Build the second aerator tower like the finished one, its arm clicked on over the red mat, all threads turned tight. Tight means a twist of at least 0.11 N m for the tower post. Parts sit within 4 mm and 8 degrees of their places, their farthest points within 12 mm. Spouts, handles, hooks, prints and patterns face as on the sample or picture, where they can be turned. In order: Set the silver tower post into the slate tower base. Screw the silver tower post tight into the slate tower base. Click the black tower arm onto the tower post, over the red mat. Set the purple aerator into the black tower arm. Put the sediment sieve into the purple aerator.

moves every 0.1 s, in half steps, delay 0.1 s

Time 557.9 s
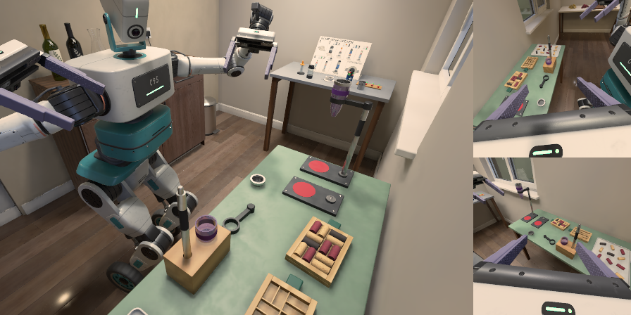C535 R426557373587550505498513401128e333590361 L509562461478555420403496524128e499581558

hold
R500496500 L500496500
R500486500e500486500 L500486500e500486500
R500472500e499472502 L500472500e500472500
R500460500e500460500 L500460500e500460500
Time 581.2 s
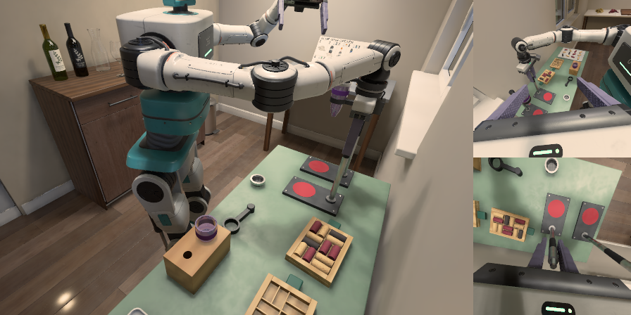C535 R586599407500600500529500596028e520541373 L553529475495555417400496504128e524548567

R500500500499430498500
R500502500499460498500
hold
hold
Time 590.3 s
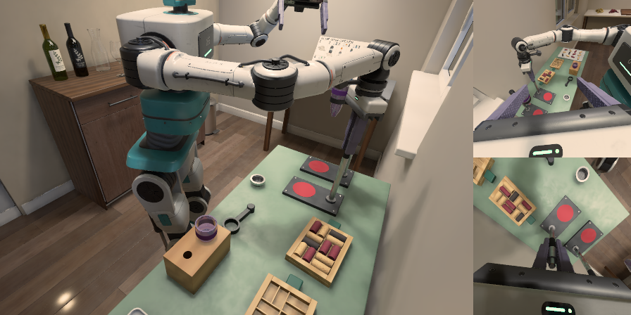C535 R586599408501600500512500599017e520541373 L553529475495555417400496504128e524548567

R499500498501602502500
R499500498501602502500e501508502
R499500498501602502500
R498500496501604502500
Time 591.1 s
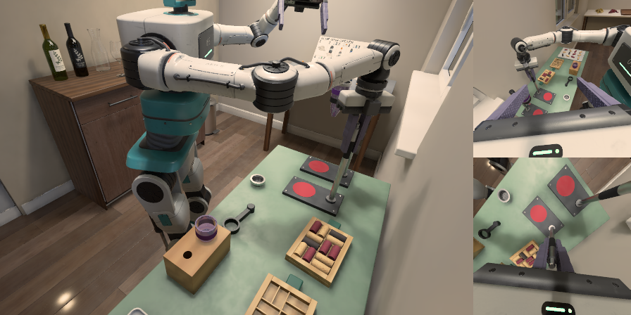C535 R587599408500600499600500491017e521542374 L553529475495555417400496504128e524548567

R496500497502602499500
R496500496502604499500
R496500496502604499500
R496500496502604499500
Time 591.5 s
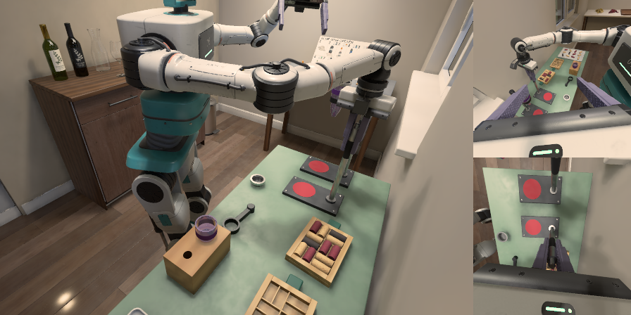C535 R587599408500600500565500424017e521543374 L554529475495555417400496504128e524548567

R494500496502602499500
R495500498500602500500e496514497
R495500498500604500500
R495500498500604500500
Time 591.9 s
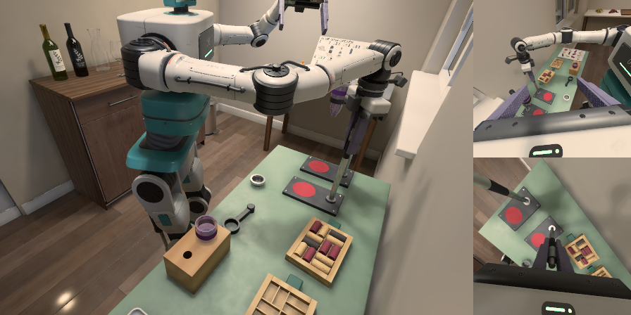C535 R587599407500600500493500400017e521545374 L554529475495555417400496504128e524548567

R495498498500602500500
R493498499500602500500
R496498500500602500500
R494498501500602500500
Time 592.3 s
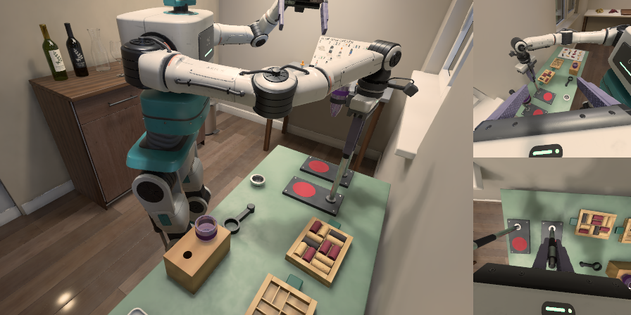C535 R587599407500600500425500434017e521546374 L554529475495555417400496504128e524548567

R496498500500602500500
R496498502500602500500
R496498502500602500500
R496498502500600500511
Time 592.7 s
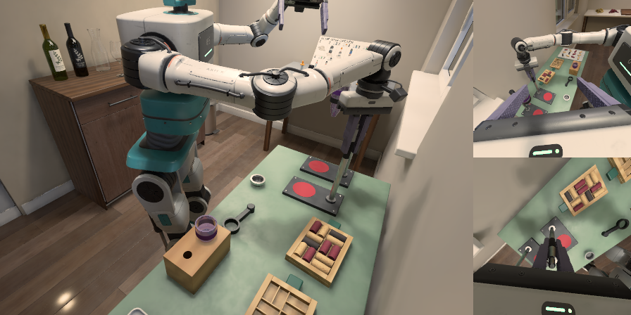C535 R587599407500600500400500505017e521547374 L553529475495555417400496504128e524548567

R498498501500586500500
R498498501502566499500
R498498501500536500500
R500500500500512500500
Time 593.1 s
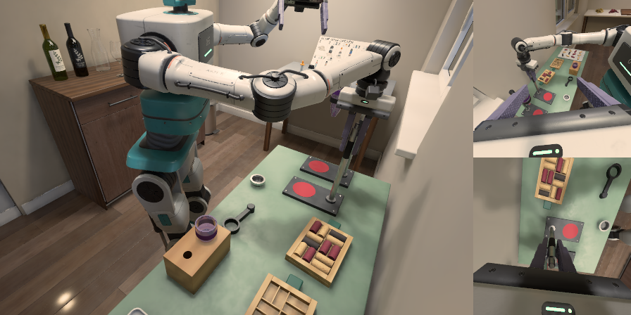C535 R586599407500600500417500556028e520547374 L553529475495555417400496504128e524548567

hold
hold
hold
hold
R500500500500474500500
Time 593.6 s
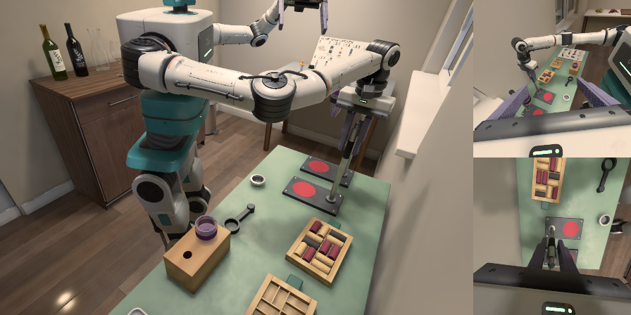C535 R586599407500600500421500561028e520548374 L553529475495555417400496504128e524548567

R500500500500446500500
R500500500500422500500
R500500500500406500500
R500500500500400500500
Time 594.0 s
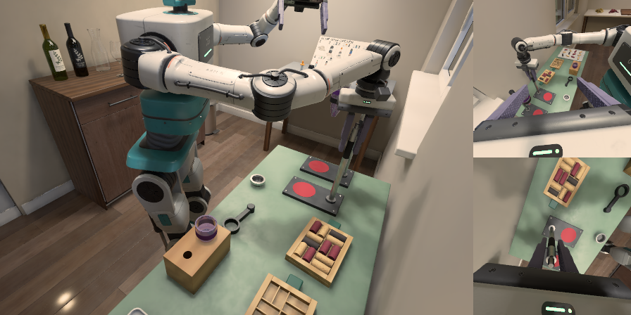C535 R586599407500600500401500510028e520546374 L553529475495555417400496504128e524548567

R500500500500398500500
R500500500500396500500
R500498500500396500500
R500500500499398498500
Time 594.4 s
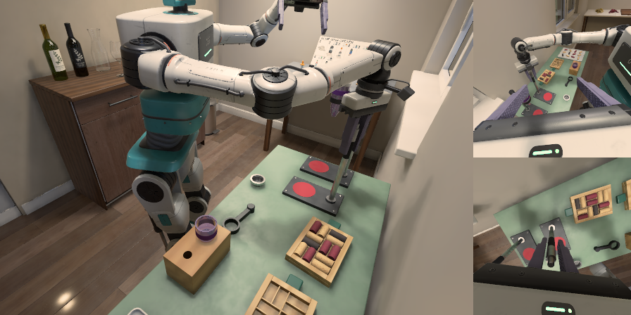C535 R586599407500600500422500437028e521545374 L553529475495555417400496504128e524548567

R500500500499398498500
R500500500500398500500
R500500500500398500500
R500500500500398500500
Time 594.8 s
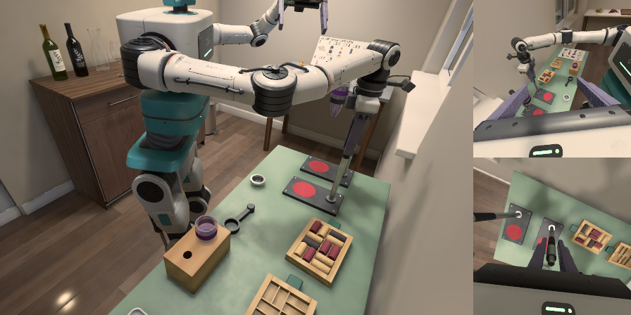C535 R586599407500600500488500401028e520544373 L553529475495555417400496504128e524548567

R500500500500398500500
R500500500500396500500
R500500500500396500500
R500500500500398500500
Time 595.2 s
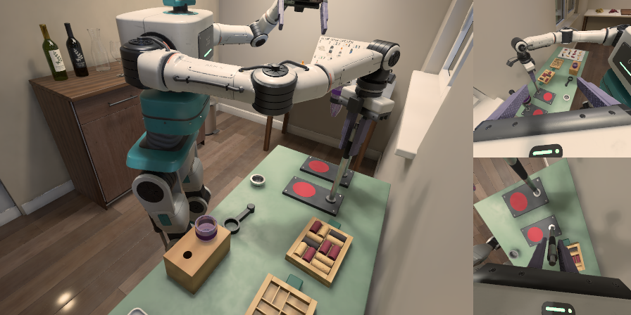C535 R586599407500600500561500421028e520543373 L553529475495555417400496504128e524548567

R500500500500398500500
R500500500500398500500
R500500500500398500500
R500500500500398500500
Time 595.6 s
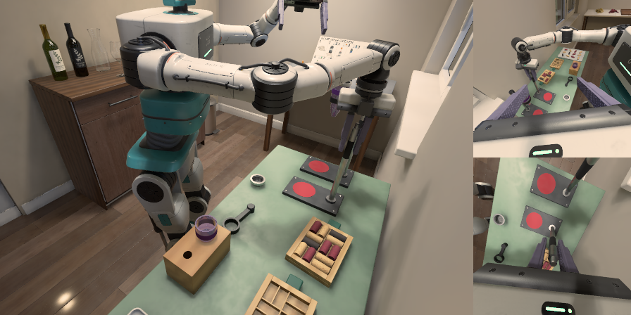C535 R586599407500600500599500486028e520542373 L553529475495555417400496504128e524548567

R500500500500398500500
R500500500500398500500
R500500500500396500500
R502500499500396500500
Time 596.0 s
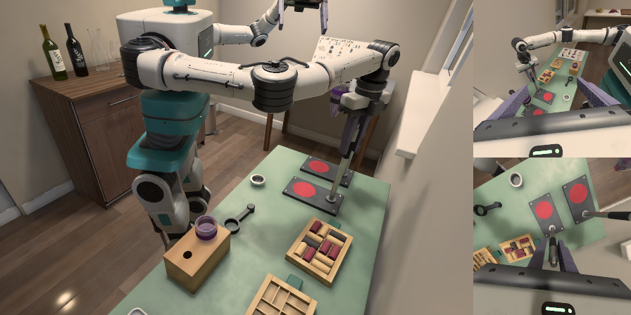C535 R586599407500600500580500560028e520542373 L553529475495555417400496504128e524548567

R502500499500398500500
R500500500500398500500
R498498501500400500500
R500498500500414500500
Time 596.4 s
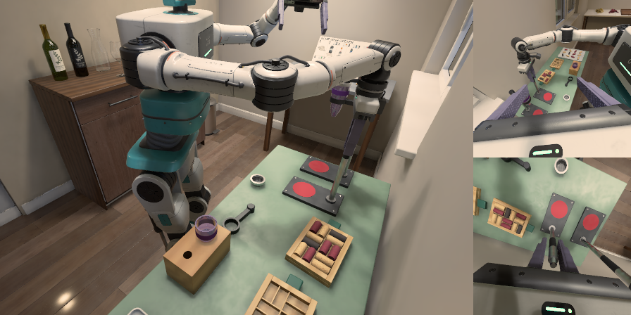C535 R586599407500600500516500599028e520541373 L553529475495555417400496504128e524548567

R500500500500434500500
R500502500500464500500
hold
hold
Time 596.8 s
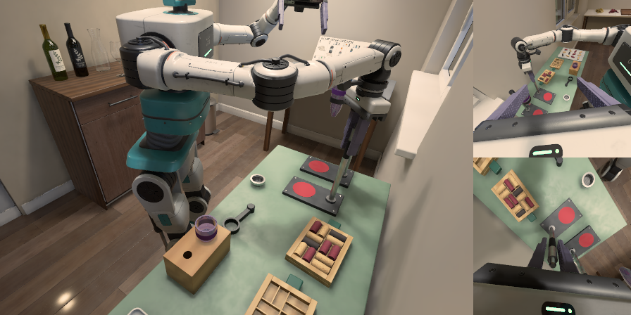C535 R586599407500600501485499599028e520541373 L553529475495555417400496504128e524548567

R500500500500500500480
hold
hold
hold
hold
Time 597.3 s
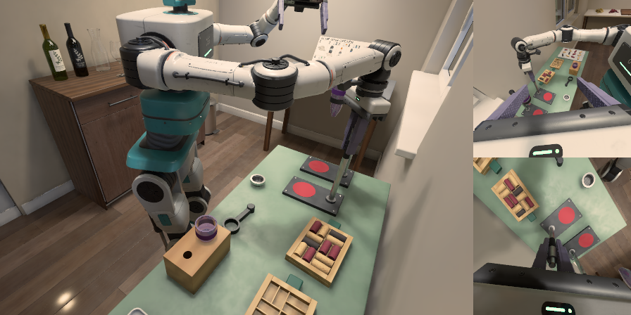C535 R586599407500600500485500599017e520541373 L553529475495555417400496504128e524548567

R500500500500500500500
R500500500500504500500
R499500498500526500500
R499500498500554500500
R499500498500578500500
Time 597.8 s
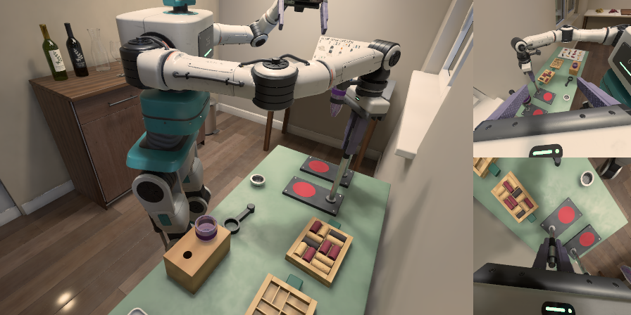C535 R586599408500600500499500600017e520541373 L553529475495555417400496504128e524548567

R499500498500594500500
R501500497500602500500
R501500497500604500500e500510500
R499500498500604500500
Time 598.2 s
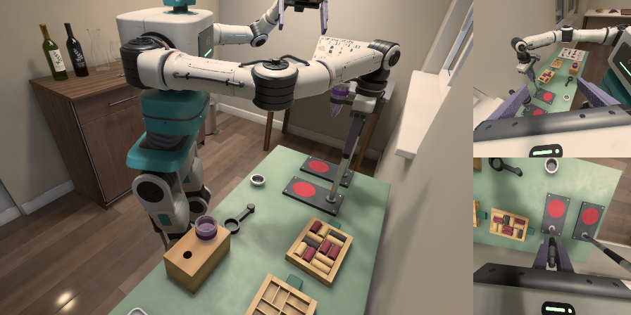C535 R586599408500600500564500577017e520542373 L553529475495555417400496504128e524548567

R498500496500604500500
R498500496500604500500
R498500496500604500500
R498500496500604500500
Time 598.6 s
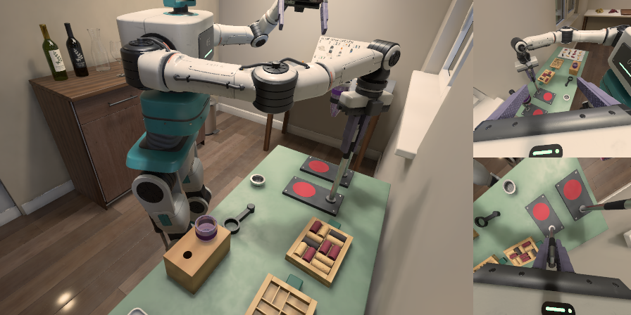C535 R587599408500600500600500509017e520543374 L553529475495555417400496504128e524548567

R498500496500604500500
R497500495500604500500
R496500496500604500500
R496500496500604500500
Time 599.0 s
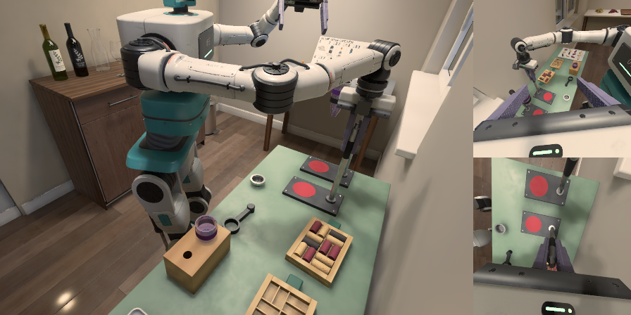C535 R587599408500600500577500436017e521543374 L554529475495555417400496504128e524548567

R496500496500604500500
R495500498500604500500
R495500498500604500500
R495500498501596502500
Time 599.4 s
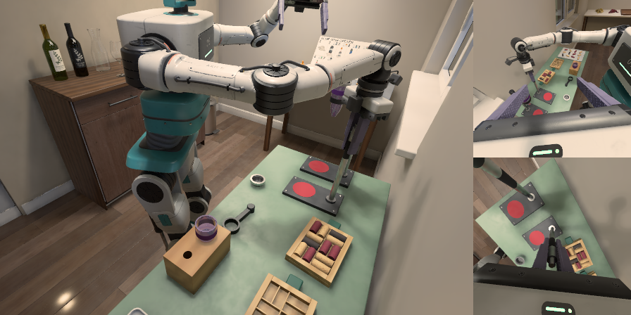C535 R587599408500600500509500400017e521544374 L554529475495555417400496504128e524548567

R495500498501586502500
R495498498501572502500
R493498499501560502500
R494498501500546500500
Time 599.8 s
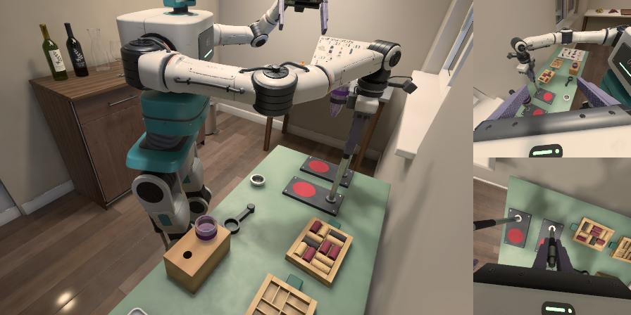C535 R587599407500600500450500413017e520544374 L554529475495555417400496504128e524548567

R496498500501534502500
R496498500501520502500
hold
hold
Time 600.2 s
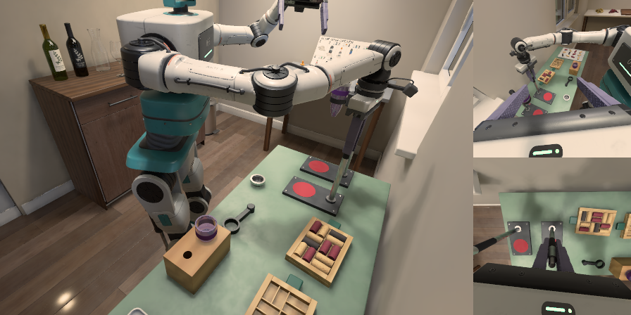C535 R587599407500600500433500426017e520544374 L553529475495555417400496504128e524548567

R500500500500500500500
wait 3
R500500500500500500531
hold
hold
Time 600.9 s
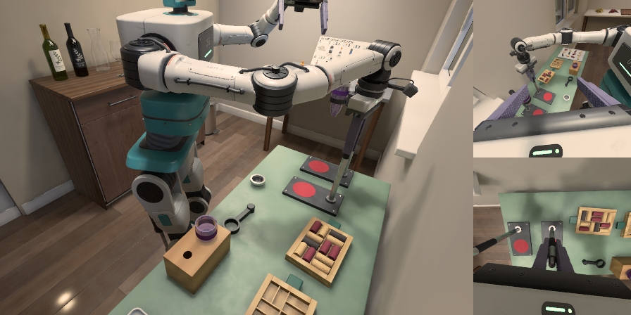C535 R587599407500600500433500426017e521544374 L553529475495555417400496504128e524548567

hold
hold
hold
hold
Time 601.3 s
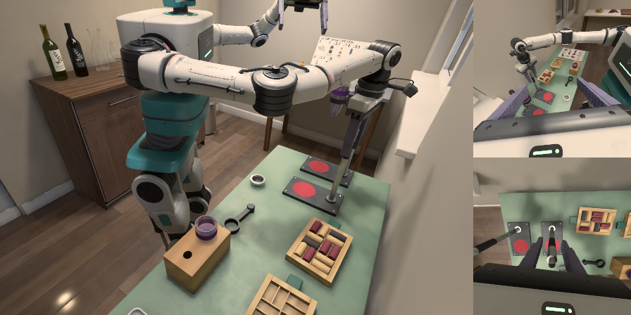C535 R587599407500600500433500426048e521544374 L553529475495555417400496504128e524548567

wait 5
R498492501
R496484500
R496468500
R494458505
R479460515500496500500
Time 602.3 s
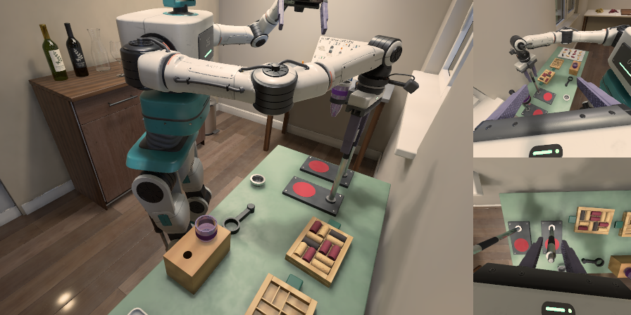C535 R586594407500600500433500426048e521541374 L553529475495555417400496504128e524548567

R461472524502490499500
R442492527504482498500e484502459
R428510525503474496500e475502445
R424526518503468496500e468504440
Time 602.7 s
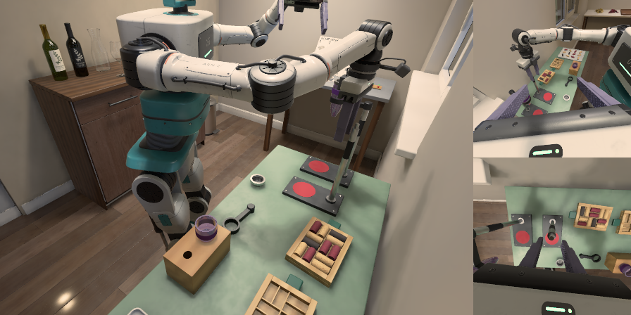C535 R576590413502600501441502419048e517541365 L553529475495555417400496504128e524548567

R428534512503464496500e468512445
R433538505503462496500
R435540499504462494500
R436542494504464494500
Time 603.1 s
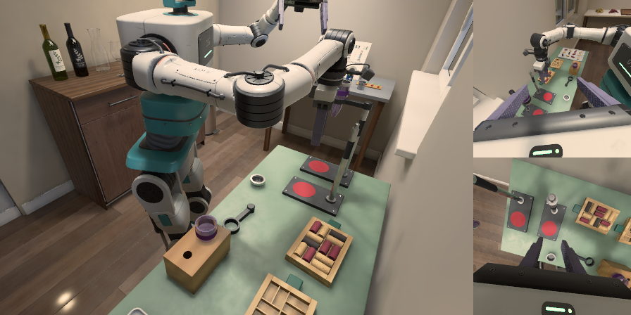C535 R561597415506600503465505406048e509545353 L553529475495555417400496504128e524548567

R438544488502464495500
R440546488500464496500
R441548485499464494500
R444548481501464493500
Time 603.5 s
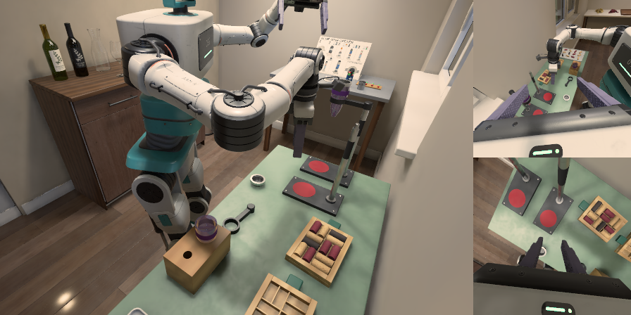C535 R547607412510599506493507401048e499550344 L553529475495555417400496504128e524548567

R446548478501464493500e445526461
R448550477499464494500e444526463
R448552477498464492500e439518463
R449552474498464492500
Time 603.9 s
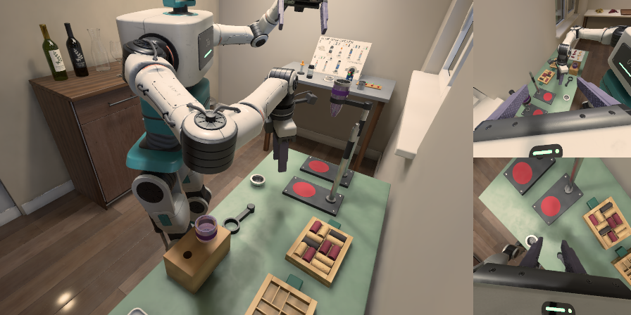C535 R537616408514599509517507402048e490554337 L553529475495555417400496504128e524548567

R453552472498466492500
R453556470498466492500
R453560468497466490500
R454564467498474492500
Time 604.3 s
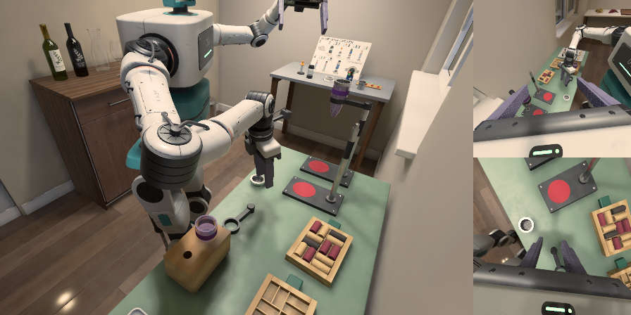C535 R525630401518598512546503411048e471556329 L553529475495555417400496504128e524548567

R461564471500482496500
R477556480499490498500
R490544489
R496526497500500500500
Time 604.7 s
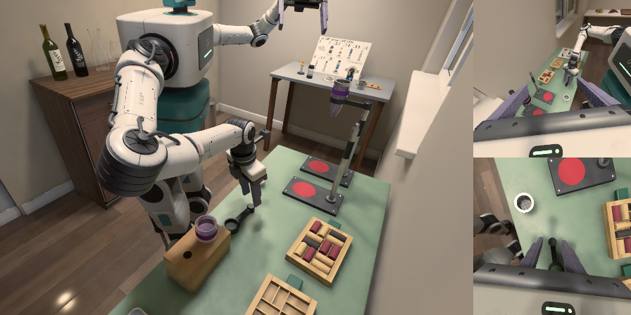C535 R518643396520597514557500418048e464558327 L553529475495555417400496504128e524548567

R500510500
R500502500
hold
hold
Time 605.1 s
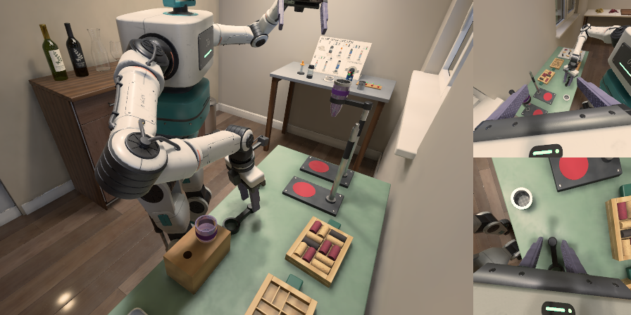C535 R518645396520597514556500417048e464558327 L553529475495555417400496504128e524548567

R500506500
R502514499
R504524498
R504530498
R502524499
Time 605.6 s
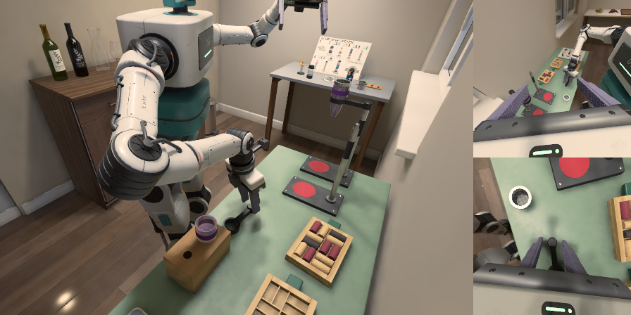C535 R518649396520597514556500417048e465560327 L553529475495555417400496504128e524548567

R500512500
hold
hold
R500500500500500500467
